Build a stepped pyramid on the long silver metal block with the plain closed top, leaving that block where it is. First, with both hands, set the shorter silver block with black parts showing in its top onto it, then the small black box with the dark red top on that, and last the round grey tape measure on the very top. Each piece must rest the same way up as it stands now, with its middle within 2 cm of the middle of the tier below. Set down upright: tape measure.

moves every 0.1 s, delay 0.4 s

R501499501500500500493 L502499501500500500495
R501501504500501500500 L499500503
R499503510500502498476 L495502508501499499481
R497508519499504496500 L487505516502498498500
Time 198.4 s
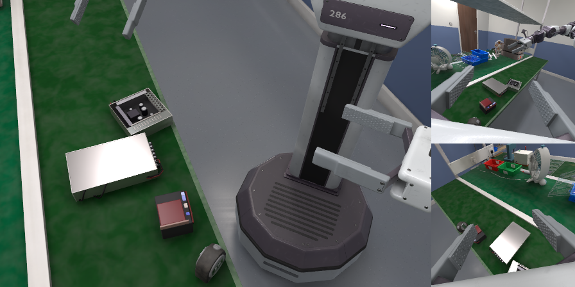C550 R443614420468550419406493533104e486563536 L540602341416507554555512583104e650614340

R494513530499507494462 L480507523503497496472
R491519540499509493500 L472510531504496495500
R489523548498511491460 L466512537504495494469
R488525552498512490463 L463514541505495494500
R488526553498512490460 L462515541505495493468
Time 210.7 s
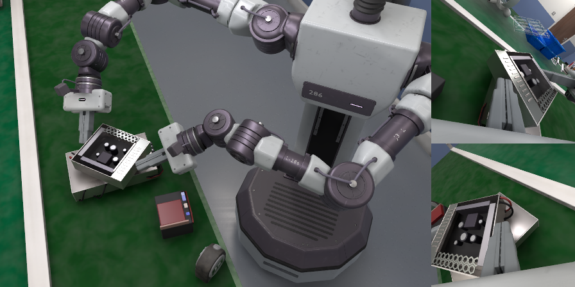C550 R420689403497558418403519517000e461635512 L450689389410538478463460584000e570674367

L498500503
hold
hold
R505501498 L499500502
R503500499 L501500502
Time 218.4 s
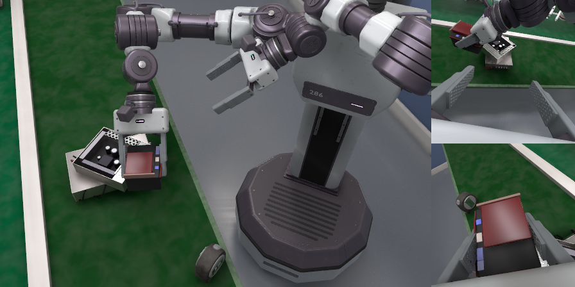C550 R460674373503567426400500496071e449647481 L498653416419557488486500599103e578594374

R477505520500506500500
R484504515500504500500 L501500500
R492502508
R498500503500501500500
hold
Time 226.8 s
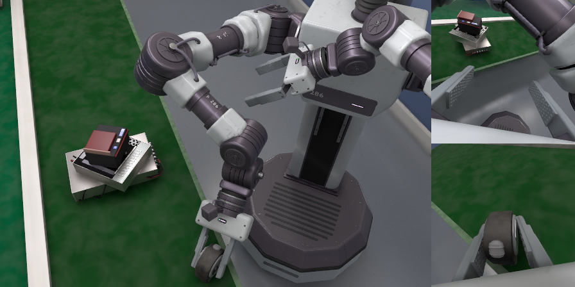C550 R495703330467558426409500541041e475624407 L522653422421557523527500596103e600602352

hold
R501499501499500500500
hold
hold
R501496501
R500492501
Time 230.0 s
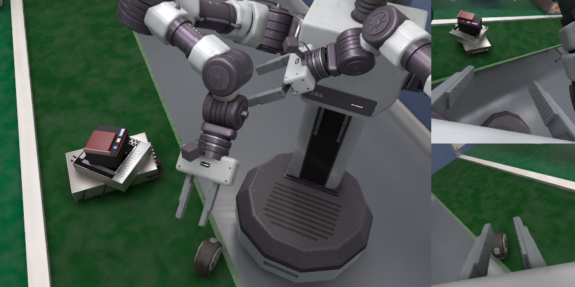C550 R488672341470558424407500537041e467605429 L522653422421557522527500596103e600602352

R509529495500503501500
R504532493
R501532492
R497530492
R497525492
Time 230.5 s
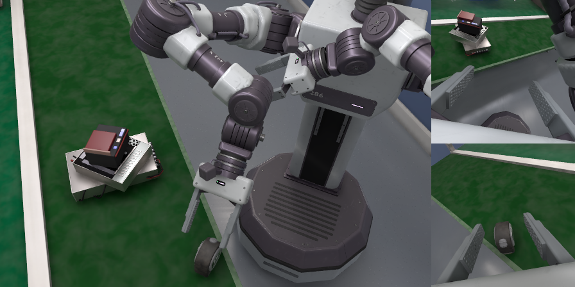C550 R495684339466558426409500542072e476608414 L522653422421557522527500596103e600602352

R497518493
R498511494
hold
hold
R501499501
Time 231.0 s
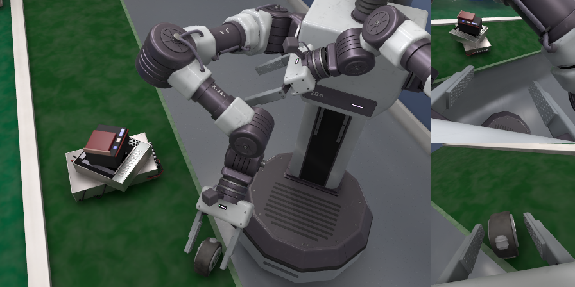C550 R494700335464557426410500544072e477620407 L522653422421557522527500596103e600602352

R501499501500500500460
R501499501500500500460
R501499500500500500460
R501499500500500500460
R501499501500500500460
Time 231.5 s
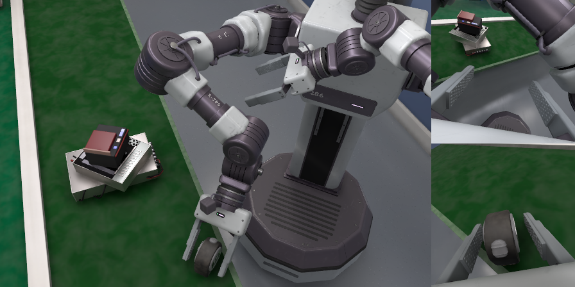C550 R494703333464557426410500543072e475623407 L522653422421557522527500596103e600602352

R502499501500500500460
R502499501500500500462
hold
hold
hold
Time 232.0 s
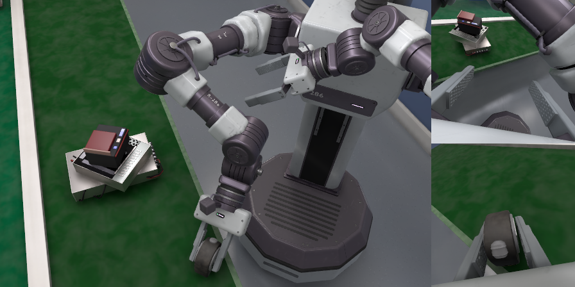C550 R493703333464557426410500543043e475623407 L522653422421557523527500596103e600602352

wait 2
R501495501
R500491502e500493503
R499482503e497487508
R498474505500499500500e495482513
R496463507500498500500e491477521
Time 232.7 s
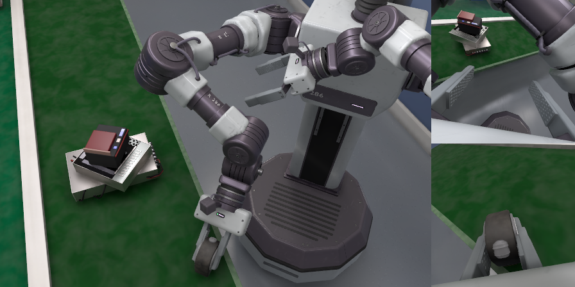C550 R494703333464557426410500543031e475623407 L522653422421557523527500596103e600602352

R493455509500497500500e489474528
R491448511499497500500e486471536
R490444512499497500500
R488445514500496500500
R486448516500496500500
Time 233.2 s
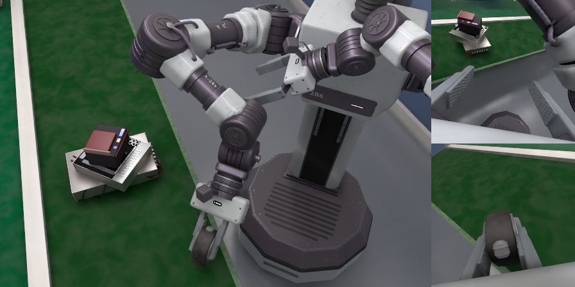C550 R492692335466558426409500542031e474616412 L522653422421557523527500596103e600602352

R481457520500496500500
R476466525500496501500
R471477530500496500500e477511557
R466485535500496500500
R463493538500496500500
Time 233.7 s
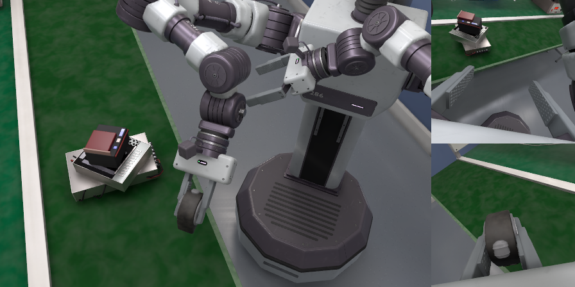C550 R485667342471557423407500536031e466604432 L522653422421557523528500596103e600602352

R460497541500496500500
R460499541500496500500
R460501541500496500500
R460503542500496501500
R461504541500496501500
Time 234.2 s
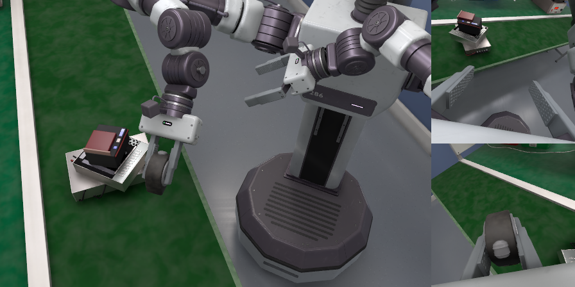C550 R471659356475558422405500530031e455611461 L522653423421557523527500596103e600602352

R462505540500496500500
R464506538500496500500
R469506533500496500500
R475505527
R482503519500498500500
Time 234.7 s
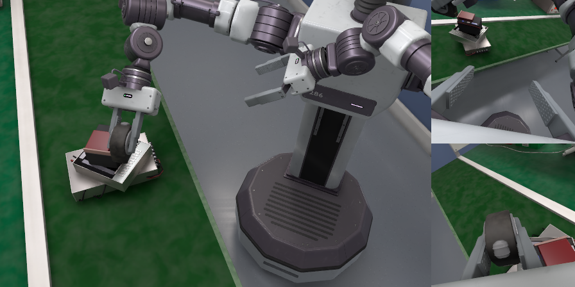C550 R449661378482557420403500522031e452632490 L522653423421557523527500596103e600602352

R488501513
R495500507
hold
hold
hold
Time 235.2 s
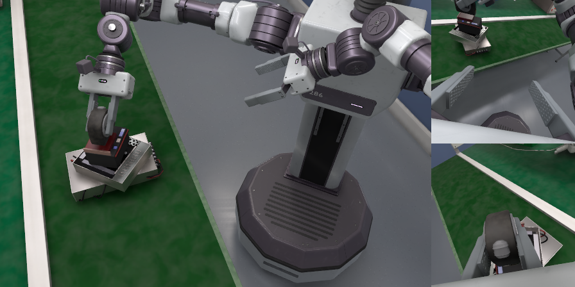C550 R436663391486557419401500517031e455645503 L522653423421557523527500596103e601603351

R501500500
R501503501
R501506501
R501508501e501507500
R502506500
R502503500
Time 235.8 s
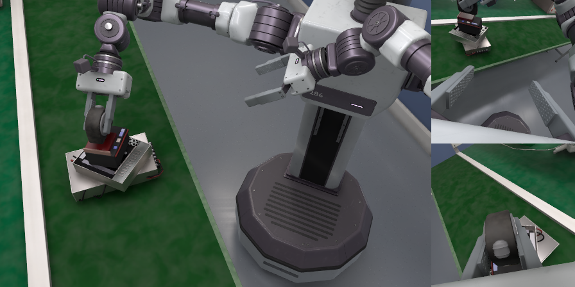C550 R434664392486557419401500517031e456646504 L522653422421557523527500596103e601603351

R502500501
hold
hold
hold
R501500500500500500524
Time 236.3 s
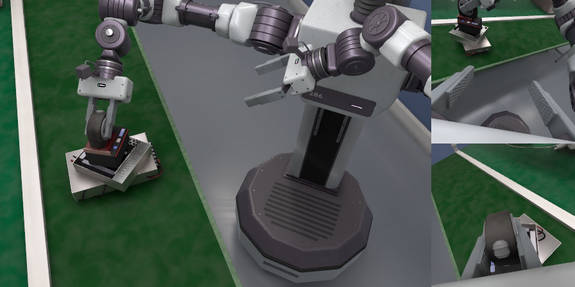C550 R434668392486557419401500517031e456649504 L522653422421557523527500596103e601603352

hold
hold
hold
hold
hold
R502497502
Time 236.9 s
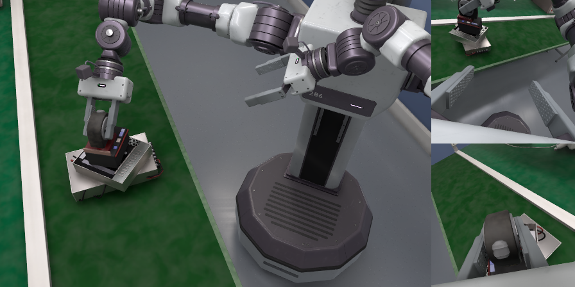C550 R434668392486557419401500517039e456649505 L522653423421557522527500596103e601603352

R502495504
R503490509
R504483514
R505475521500500501506
R506468527
R506465532500500500525
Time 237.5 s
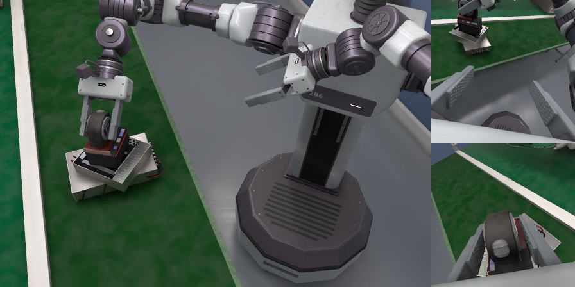C550 R434667393486557419401500517056e456649505 L522653422421557523527500596103e601603352

R507465533e502493506
R506470529500500500538e503490508
R505478523501500500500e505487510 Le498500499
R504487515e504490509
R503494507
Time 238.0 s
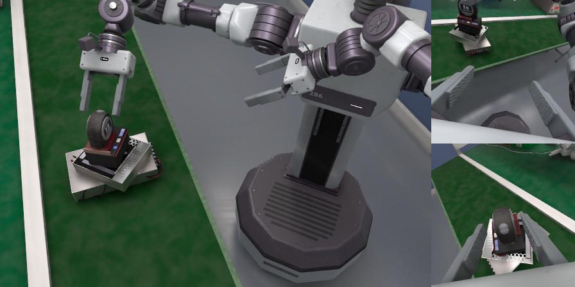C550 R436656403486557419401500517066e457650507 L522653423421557523528500596103e601603352

hold
hold
hold
hold
hold
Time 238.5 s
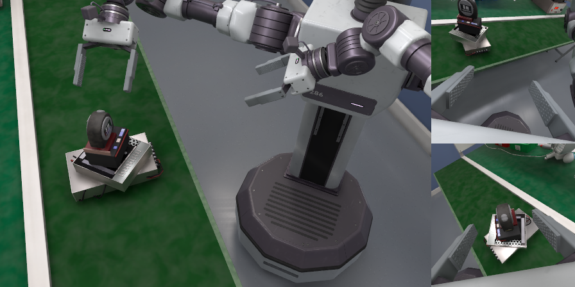C550 R438646413486557419402500517104e459646511 L522653423421557523528500596103e600602351

hold
hold
hold
hold
hold
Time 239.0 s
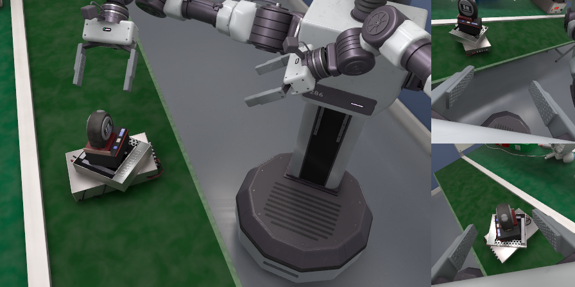C550 R438646413486557419401500517104e459646511 L522653423421557523527500596103e600602351

hold
hold
hold
hold
hold
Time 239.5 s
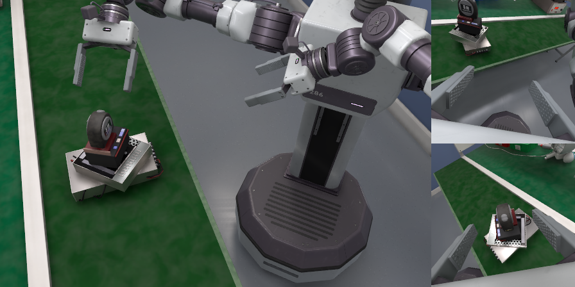C550 R438646413486557419401500517104e459646511 L522653423421557523527500596103e600602351

done
